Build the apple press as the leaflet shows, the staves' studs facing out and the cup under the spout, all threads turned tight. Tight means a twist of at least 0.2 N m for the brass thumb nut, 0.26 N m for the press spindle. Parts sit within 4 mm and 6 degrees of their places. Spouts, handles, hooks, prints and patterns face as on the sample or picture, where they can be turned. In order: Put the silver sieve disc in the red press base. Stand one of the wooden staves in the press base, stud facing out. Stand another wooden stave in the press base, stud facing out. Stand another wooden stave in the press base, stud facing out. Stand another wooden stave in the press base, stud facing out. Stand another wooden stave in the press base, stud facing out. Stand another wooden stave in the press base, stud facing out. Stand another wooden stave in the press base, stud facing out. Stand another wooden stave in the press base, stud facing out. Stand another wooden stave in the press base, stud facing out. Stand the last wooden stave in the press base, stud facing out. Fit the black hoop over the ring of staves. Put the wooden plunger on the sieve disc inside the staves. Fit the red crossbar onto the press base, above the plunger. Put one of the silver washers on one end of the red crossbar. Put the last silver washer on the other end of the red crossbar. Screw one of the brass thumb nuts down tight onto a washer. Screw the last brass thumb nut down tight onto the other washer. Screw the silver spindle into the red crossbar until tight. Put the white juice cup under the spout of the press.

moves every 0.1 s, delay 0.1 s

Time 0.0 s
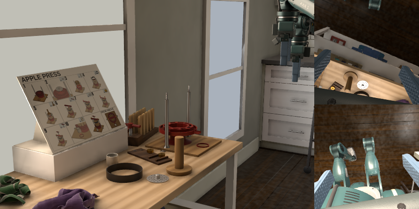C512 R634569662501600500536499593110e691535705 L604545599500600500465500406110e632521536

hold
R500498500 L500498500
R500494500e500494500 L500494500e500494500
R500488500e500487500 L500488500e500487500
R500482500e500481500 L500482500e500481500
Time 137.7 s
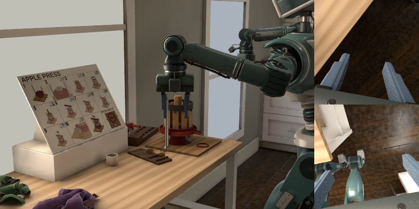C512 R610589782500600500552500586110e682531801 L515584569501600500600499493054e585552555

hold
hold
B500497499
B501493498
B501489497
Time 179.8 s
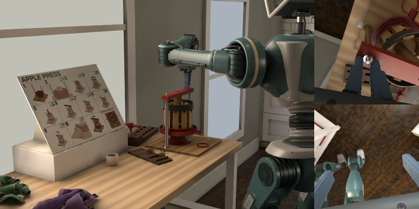C512 R672589752500600500594500533110e740531720 L535592750496600502463500407013e512546679

hold
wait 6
L500500500500500500513
hold
hold
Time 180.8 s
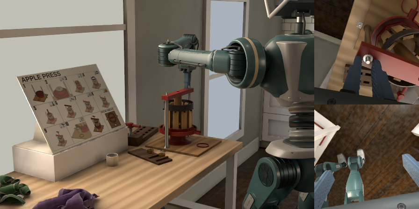C512 R672589752500600500594500533110e740531720 L535592750496600502463500407026e512546679

hold
hold
L499493499
L498483498500498500500
L495482494500492500500
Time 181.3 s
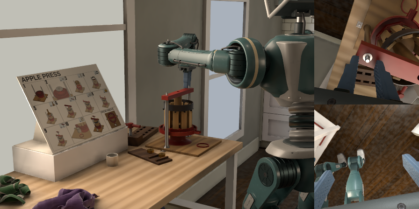C512 R672589752500600500594500533110e740531720 L534589750496600501464500407026e512545679

L491491488500484500500
L487499481500476500500
L483500476500470500500
L482500473500466500500
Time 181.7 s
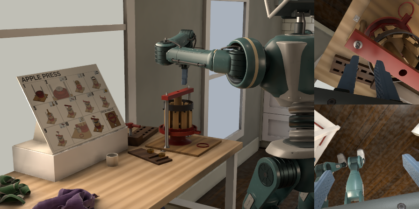C512 R672589752500600500594500533110e740531720 L530587743496600501494500400026e508544673

L481500472499464500516
L480500471499463499500
L480500471500463499500
L480500471500463500500
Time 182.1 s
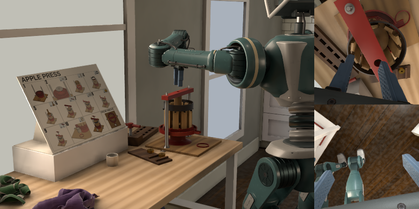C512 R672589752500600500594500533110e740531720 L523587733497600499539500408042e503545664

L480500471500463500500
L481500472500464500500
L480500471500463500500
L480500471500463500500
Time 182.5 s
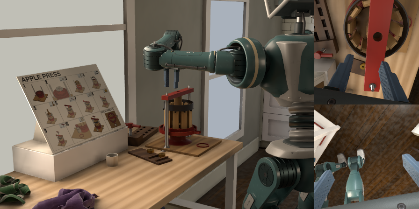C512 R672589752500600500594500533110e740531720 L514587719499600498584500445042e498546648

L480499471500463500500
L481499472500463500500e497497470
L480500472500463500500
L480502472500464500500
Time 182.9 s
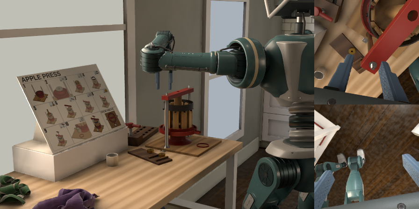C512 R672589752500600500594500533110e740531720 L505587707500600498600500496042e497546635

L481504472500464500500
L484511476500463500500
L486519481500463501500
L490527487499464501500
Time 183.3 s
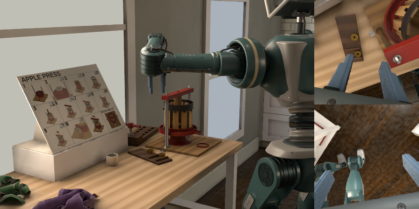C512 R672589752500600500594500533110e740531720 L499590698501600499591499541042e497547625

L493531491500464500500
L495533493500463500500
L496533493500463500500
L495534493500463501500
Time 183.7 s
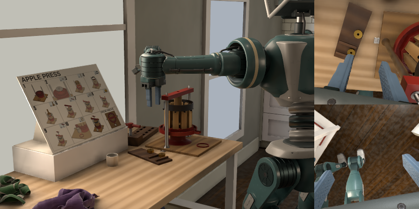C512 R672589752500600500594500533110e740531720 L496605693501600499553500585042e498550619

L495534493500463501500
L496533493500464501500
L495533493500463501500
L495534493500463500500
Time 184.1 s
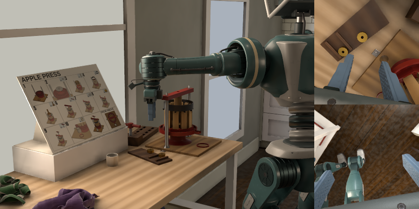C512 R672589752500600500594500533110e740531720 L494619690500600500502500600042e498551617

L495533494500463500500
L495532494500465501500
L496530494500467501500
L496526494500471501500
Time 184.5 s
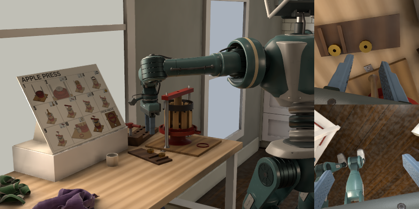C512 R672589752500600500594500533110e740531720 L492632688500600500453500589042e498553617

L497522495500476500500
L498518497500483500500
L499516498500489500500
L500510500500495500500
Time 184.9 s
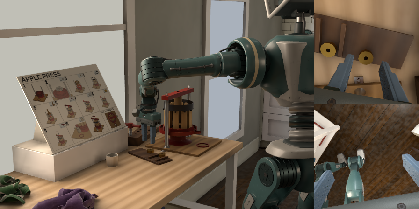C512 R672589752500600500594500533110e740531720 L491640686500600500432500573042e498554618

L500504500
L500501500
hold
hold
L502506502
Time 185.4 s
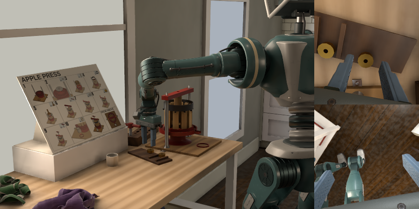C512 R672589752500600500594500533110e740531720 L491642686500600500431500572042e498555619

L504514504e498501508
L504518504
L503517503
L502513500
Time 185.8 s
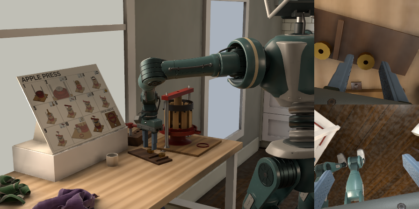C512 R672589752500600500594500533110e740531720 L492647687500600500431500572042e498555622

hold
hold
L500500500500500500460
L500500500500500500460
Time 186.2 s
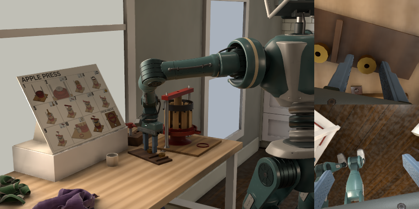C512 R672589752500600500594500533110e740531720 L493650687500600500431500572037e498556623

L500500500500500500463
hold
hold
hold
L500487501500499500500
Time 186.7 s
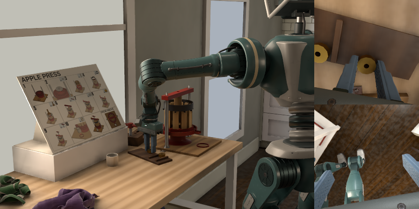C512 R672589752500600500594500533110e740531720 L493650687500600500431500572028e498556623

L501473501500498500500
L503459504500496501500
L506452506500494500500
L508447509500493500500
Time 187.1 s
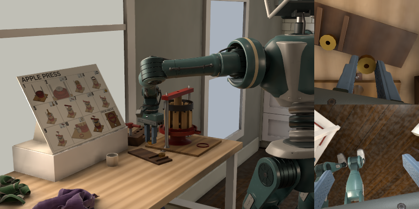C512 R672589752500600500594500533110e740531720 L494635689499600500427499568028e498553619

L508447509500493500500
L508447510500493500500
L509447510500492500500
L511448511500492500500
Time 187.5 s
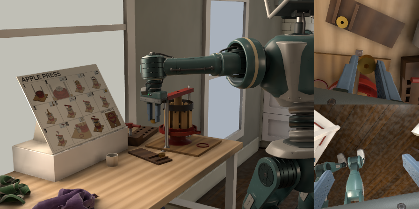C512 R672589752500600500594500533110e740531720 L497612693499600501420499560028e498551618

L512449513499493500500
L512449514499493500500
Re500500500 L513451515500493500500e498490521
L519459521500493500500e498488527
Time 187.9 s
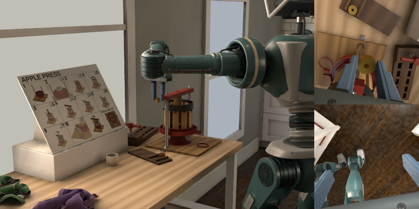C512 R672589752500600500594500533110e740531720 L502593698499600500415499552028e497549623

L524470526500493500500
L522486524500494500500
L516497518500496500500
L508502509
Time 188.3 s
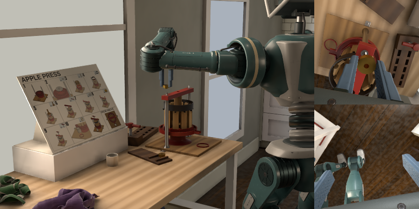C512 R672589752500600500594500533110e740530720 L511583708499600500410499544028e497545636

L503501503
hold
hold
hold
L499502499
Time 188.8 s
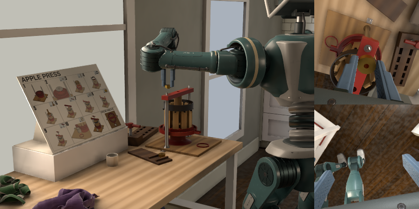C512 R672589752500600500594500533110e740530720 L512583709499600500410499543028e497545637

L499503497
L498504495
L498504495
L498504496
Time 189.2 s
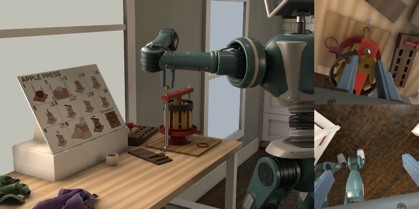C512 R672589752500600500594500533110e740530720 L511585707500600500410499543028e497546635

L499504496
L499504496
L498504497
L499505499
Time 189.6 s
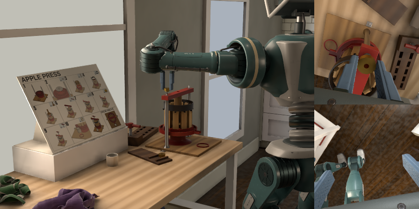C512 R672589752500600500594500533110e740530720 L510587706499600500410499543028e497546633

L500506500
L500506500
L500505500
L500505500
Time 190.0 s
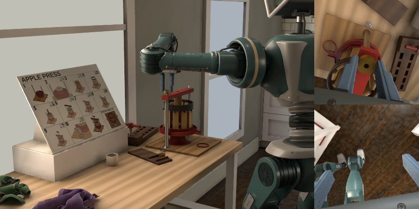C512 R672589752500600500594500533110e740530720 L510589706499600500410499543028e497547633

L500505500
hold
L500500500
hold
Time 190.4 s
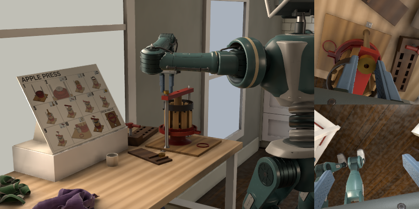C512 R672589752500600500594500533110e740530720 L510589706500600500410499543028e497547633

hold
hold
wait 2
L500500500500521500500
L500500500500543500500
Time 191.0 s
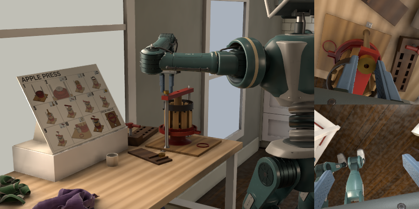C512 R672589752500600500594500533110e740530720 L510589706500600500410500543028e497547633

L500500500500554500500
L500500500500555500500
L500500500500554500500
L501500500500555500500
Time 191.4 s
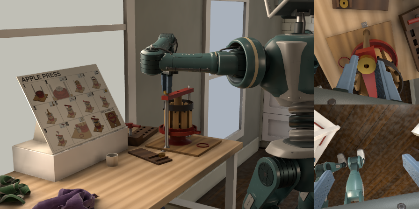C512 R672589752500600500594500533110e740530720 L510589706499600500466499594028e497548633

L501500500499555500500
L501500499499554500500e501497500
L501500499499554500500
L501500499499555500500
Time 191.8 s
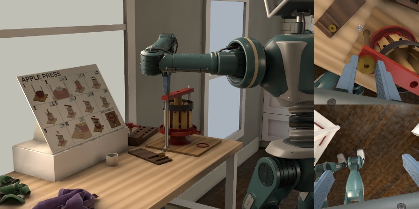C512 R672589752500600500594500533110e740530720 L510589706499600501533500594028e497548633

L501500499499555500500
L500500499499554500500
L500500499499554500500
L500500499499554500500
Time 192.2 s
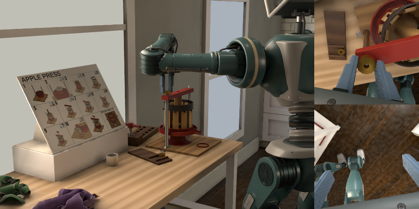C512 R672589752500600500594500533110e740530720 L510589706500600501594500535028e497548633

L500500499499555500500
L500499499499555500500e501498500
L500499499499554500500
L500499499499554500500
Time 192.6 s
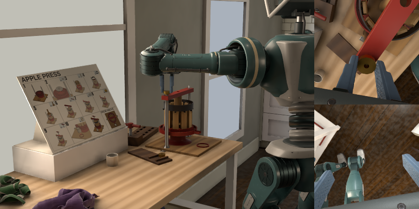C512 R672589752500600500594500533110e740530720 L511589706500600501591500459028e497548633

L500499499499555500500
L499499499500555500500
L499499499500554500500
L499499499499554500500e501498500
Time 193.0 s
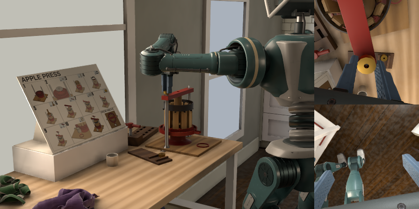C512 R672589752500600500594500533110e740530720 L511589706500600501536501407028e497549633

L499499499499554500500
L499499499500554500500
L499499499500555500500
L499499500500554501500
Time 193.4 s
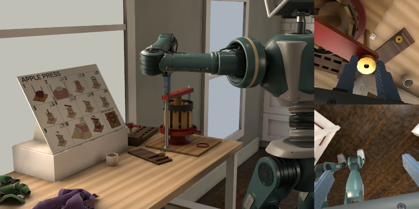C512 R672589752500600500594500533110e740530720 L511589706500600501460501408028e497548633

L499499500500554501500
L499499500500554500500e501498500
L499499500500555500500
L499499500500551500500
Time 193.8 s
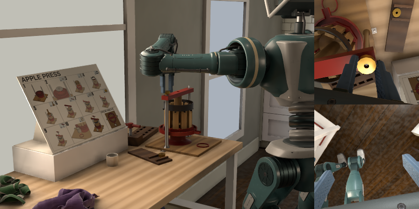C512 R672589752500600500594500533110e740530720 L511589706500600500407500463028e497548633

L500499500500533500500
hold
L500499500
hold
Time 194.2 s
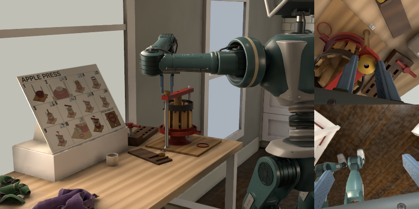C512 R672589752500600500594500533110e740530720 L510590706500600500400500501028e497548633

L500499500500496500510
L500500500500477500508
L500500500500456501500
L500501500500445501500
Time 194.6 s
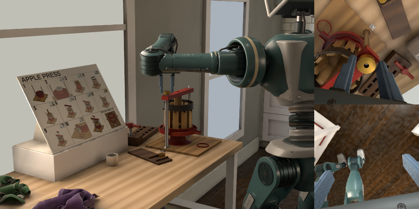C512 R672589752500600500594500533110e740530720 L510589706500600500402500480036e497549633

Re499500500 L500500501500443500500e500497500
L500500500500442500500
L500500500500442500500
L501500500500442500500
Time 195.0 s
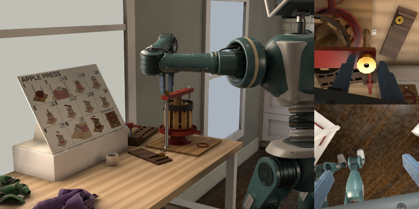C512 R672589752500600500594500533110e740530720 L510589706499600500448500415036e497548633

L500500500501442500500
L500500500501442500500
L500500500500442500500
L500500500500441500500e501498500
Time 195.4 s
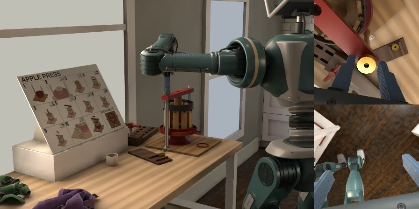C512 R672589752500600500594500533110e740530720 L510590706500600501517501401036e497548633

L500500500500442500500
L500500500500442500500
L500500500500442500500
L500500500500442501500
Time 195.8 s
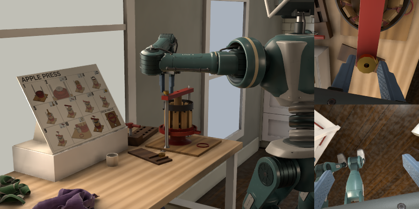C512 R672589752500600500594500533110e740530720 L510590706500600500589500455036e497548633

L500500500500442501500
L500500500500442500500e501497499
L500500500501442500500
L500500500501442500500
